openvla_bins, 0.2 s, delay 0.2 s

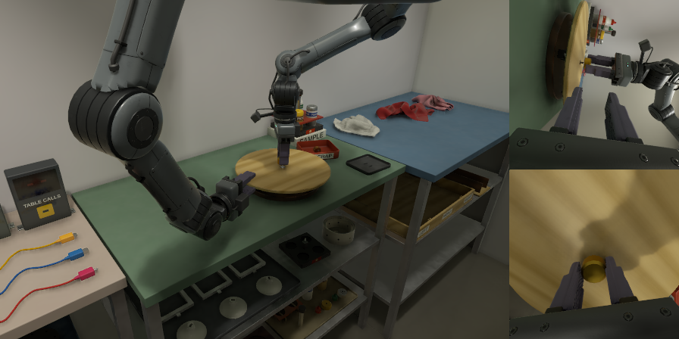R 89 -36 1135, -1 89 45, -7 -45 89, 33. L -15 35 959, 48 -38 79, 2 -90 -44, 34. Base. Camera 569, 1 -89 -45

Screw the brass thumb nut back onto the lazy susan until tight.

128 131 129 128 128 128 0 128 128 128 128 128 128 92 128 128 128
